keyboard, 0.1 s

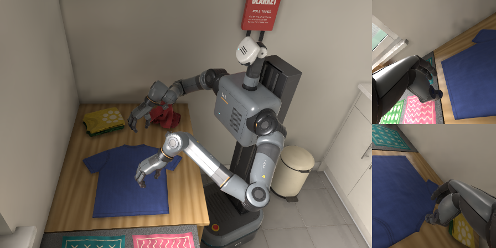R -153 975 1098, 1 100 0, -89 1 -46, 41, tips 17 18 124, 26 76 125, 6 75 125, -15 76 121. L -79 947 760, 0 100 0, 94 0 35, 41, tips 17 -18 123, 26 -75 124, 6 -76 124, -15 -76 121. Base. Camera 1156, 5 65 76, 100 -8 0

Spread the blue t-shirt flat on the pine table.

R> d4 f11 s6 L> d1 f10 e1
